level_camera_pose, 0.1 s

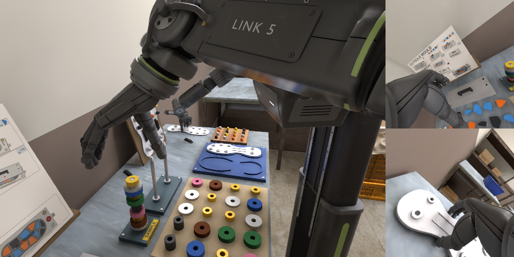R -69 557 1278, 0 100 0, 30 0 95, 51, tips 13 8 105, 20 71 105, 5 72 105, -8 34 48, -18 34 44. L -104 175 310, 0 100 0, 100 0 3, 81, tips 13 10 103, 18 -89 104, 3 -90 105, -11 -90 102, -24 -88 86. Base. Camera 572, -1 40 92, 100 3 0
R483639570500600500530500595051t500500500i500500500m500500500r500500500l500500500 L474544328500600500600500503081t500500500i500500500m500500500r500500500l500500500 B500500500

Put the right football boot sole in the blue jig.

R484631567500600500522500598036t506551478i498471494m499473492r500501499l500501499
